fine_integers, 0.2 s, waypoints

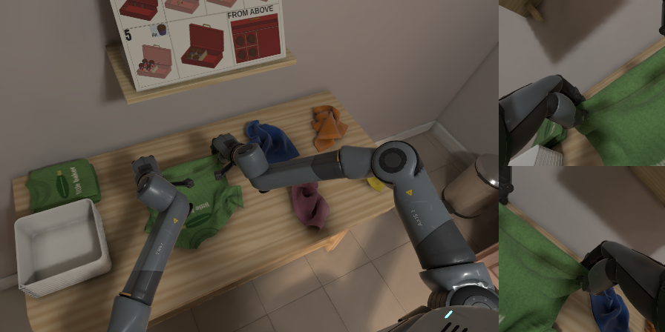R 750 -52 900, 24 0 -97, 97 2 24, 0, tips 16 42 122, 24 58 124, 6 60 124, -13 53 121. L 754 164 907, 25 -1 -97, -97 0 -25, 1, tips 18 -42 122, 25 -59 125, 6 -58 124, -13 -53 121. Base. Camera 175 228 1757, 48 -33 -81, -45 -89 10
74955,-5151,90007,20692,21219,2531,26,1644,4235,12152,2450,5799,12411,560,6021,12449,-1310,5298,12112,75403,16436,90686,-20915,20884,-2746,50,1764,-4168,12183,2459,-5915,12489,560,-5821,12397,-1308,-5288,12142,0,0,0

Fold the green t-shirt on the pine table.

74955,-5151,94007,20847,21198,2532,0,2156,7198,10549,2249,3785,11496,560,4924,11967,-1317,5277,12109,75403,16436,94686,-20937,20923,-2606,0,2171,-7182,10558,2262,-3838,11542,560,-4748,11895,-1316,-5268,12138,0,0,0
